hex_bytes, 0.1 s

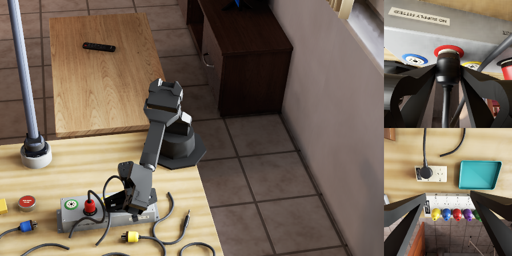R -787 1258 1013, 0 100 0, 96 0 28, 66. L -131 1382 1283, -24 69 68, -94 0 -33, 30. Camera 2239, 3 65 76, 100 -5 0

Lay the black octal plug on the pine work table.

8007FF8008008008000007F88057FB8158077E3B17
